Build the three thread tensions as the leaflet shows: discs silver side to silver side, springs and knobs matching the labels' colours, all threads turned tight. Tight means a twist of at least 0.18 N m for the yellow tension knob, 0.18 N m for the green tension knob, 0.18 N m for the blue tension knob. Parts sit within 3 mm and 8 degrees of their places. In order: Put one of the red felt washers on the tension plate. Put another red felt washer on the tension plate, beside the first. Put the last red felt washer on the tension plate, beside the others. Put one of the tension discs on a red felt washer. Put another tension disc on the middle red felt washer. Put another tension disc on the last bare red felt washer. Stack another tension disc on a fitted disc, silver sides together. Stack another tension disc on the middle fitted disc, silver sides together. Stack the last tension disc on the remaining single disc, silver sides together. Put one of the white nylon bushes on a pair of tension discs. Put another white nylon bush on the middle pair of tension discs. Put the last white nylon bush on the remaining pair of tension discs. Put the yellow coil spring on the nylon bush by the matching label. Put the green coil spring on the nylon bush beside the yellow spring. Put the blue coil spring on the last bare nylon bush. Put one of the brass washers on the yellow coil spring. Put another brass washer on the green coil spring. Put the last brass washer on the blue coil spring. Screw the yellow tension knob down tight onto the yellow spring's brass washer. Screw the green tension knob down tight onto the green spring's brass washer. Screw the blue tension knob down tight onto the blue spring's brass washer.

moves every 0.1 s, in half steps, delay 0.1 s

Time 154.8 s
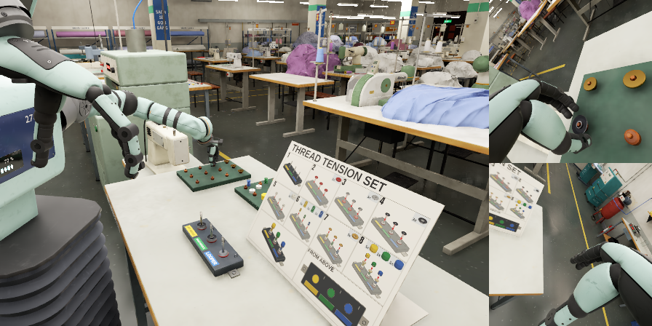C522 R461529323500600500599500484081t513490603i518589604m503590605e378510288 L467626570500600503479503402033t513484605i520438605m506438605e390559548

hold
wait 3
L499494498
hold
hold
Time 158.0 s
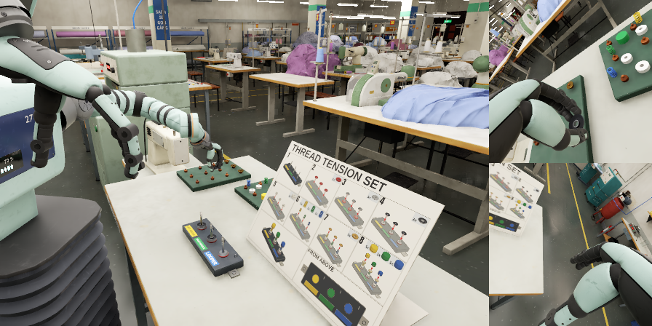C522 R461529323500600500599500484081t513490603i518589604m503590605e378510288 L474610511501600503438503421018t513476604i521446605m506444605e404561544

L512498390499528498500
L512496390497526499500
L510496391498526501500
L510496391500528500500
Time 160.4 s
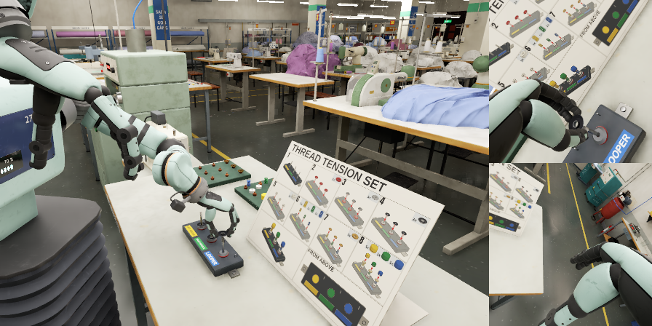C522 R460529323500600500599500484081t513490603i518589604m503590605e378510288 L485614419505600499403505477018t513476604i520446605m505444605e442585486

L497508502
hold
L498500501
hold
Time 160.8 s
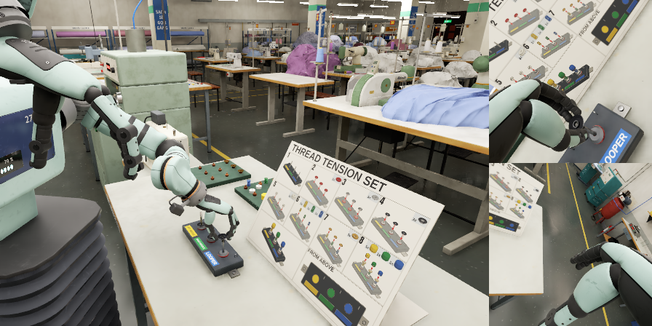C522 R460529323500600500599500484081t513490603i518589604m503590605e378510288 L485616419506600499403505477018t513476604i520446605m505444605e442586486

hold
hold
hold
L498496504
L499496506
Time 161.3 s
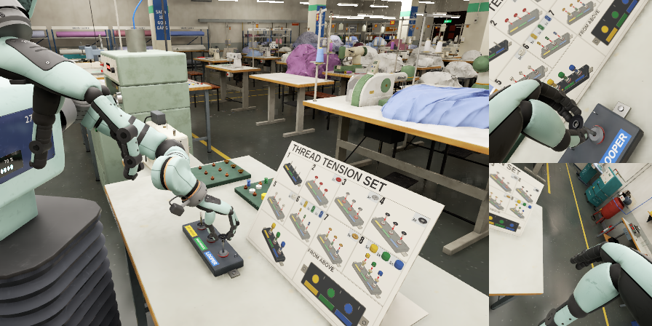C522 R460529323500600500599500484081t513490603i518589604m503590605e378510288 L485616419506600499403505477018t512476604i520446605m505444605e442586486

hold
hold
L497504502
L497514502
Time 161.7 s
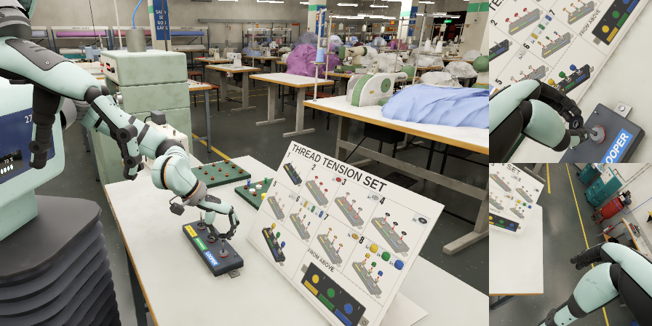C522 R460529323500600500599500484081t513490603i518589604m503590605e378510288 L485616419506600499403505477018t512476604i520446605m505444605e442586486

L498526501501498502500
L498534501
L498530501501500502500
L499522503
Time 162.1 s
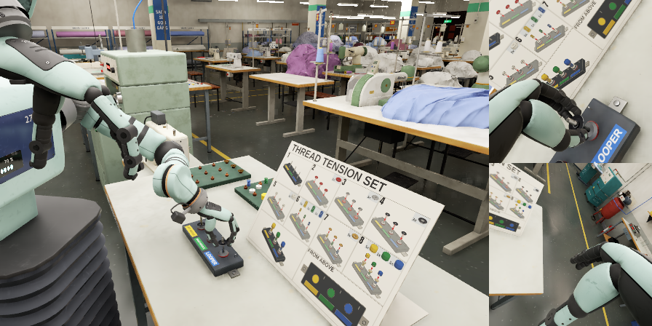C522 R460529323500600500599500484081t513490603i518589604m503590605e378510288 L485622419505600500403505476018t512476604i520446605m505444605e440588486

L497516502
L497510502
Le506494501
hold
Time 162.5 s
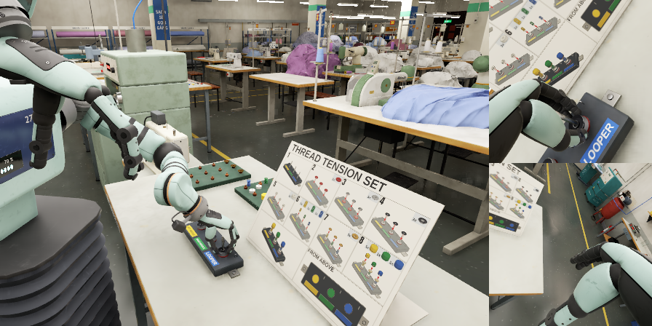C522 R460529323500600500599500484081t513490603i518589604m503590605e378511288 L485626419505600500403504476018t513476604i520446605m505444605e440588486

hold
hold
L499498503501502502500t500497499i499502499m500502499
Lt501500500i500500501m500501500
